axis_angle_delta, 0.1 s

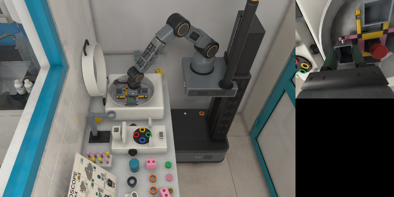R 519 241 131, 19 1 -98, 2 -100 0, 43. Base. Camera 419 1228 1228, 0 -67 -75, -100 1 0

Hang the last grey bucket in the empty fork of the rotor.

position: 0.0 0.0 -1.2; gripper: 3.3
base: 0.0 0.0 0.0
